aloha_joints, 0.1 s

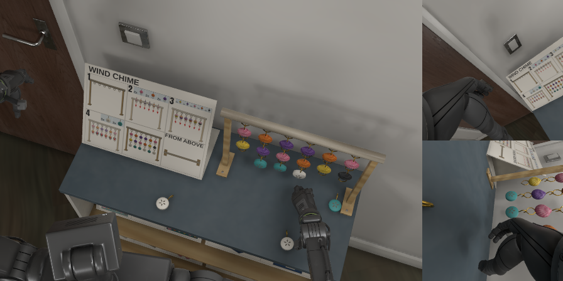R joints -18 68 -7 97 57 -10 -42, 483 -466 812, 54 -39 -75, 68 72 12, 43, tips 13 11 105, 20 67 105, 6 67 106, -8 34 55, -18 33 50. L joints -10 124 33 107 108 -66 36, 478 308 1238, 0 0 -100, -100 0 0, 81, tips 13 10 103, 18 -89 104, 3 -90 105, -11 -90 102, -24 -88 86. Torso joints 722. Base. Camera -169 -264 2455, 44 7 -90, 15 -99 0
[-0.166, 2.166, 0.568, 1.870, 1.880, -1.154, 0.623, 1.00, 0.013, 0.010, 0.103, 0.018, -0.089, 0.104, 0.003, -0.090, 0.105, -0.011, -0.090, 0.102, -0.024, -0.088, 0.086, -0.315, 1.189, -0.124, 1.692, 0.999, -0.178, -0.741, 0.54, 0.013, 0.011, 0.105, 0.020, 0.067, 0.105, 0.006, 0.067, 0.106, -0.008, 0.034, 0.055, -0.018, 0.033, 0.050, 0.722, 0.000, 0.000, 0.000]

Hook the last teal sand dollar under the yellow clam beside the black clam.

[-0.165, 2.166, 0.568, 1.870, 1.881, -1.155, 0.622, 1.00, 0.013, 0.010, 0.103, 0.018, -0.089, 0.104, 0.003, -0.090, 0.105, -0.011, -0.090, 0.102, -0.024, -0.088, 0.086, -0.086, 1.308, -0.351, 1.516, 1.467, -0.257, -0.916, 0.54, 0.013, 0.011, 0.105, 0.020, 0.066, 0.105, 0.006, 0.067, 0.106, -0.008, 0.034, 0.055, -0.017, 0.033, 0.050, 0.722, 0.000, 0.000, 0.000]
